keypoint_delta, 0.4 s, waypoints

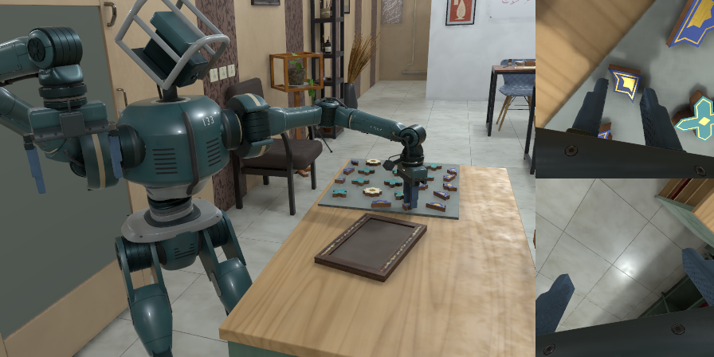R -324 231 725, 0 100 0, 87 0 50, 110. L 415 553 1325, 1 100 -1, -14 1 99, 34. Base. Camera 1384, -2 32 95, 100 5 0

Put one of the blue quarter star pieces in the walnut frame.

R500500500 L500502500500499495500499504 B500500500
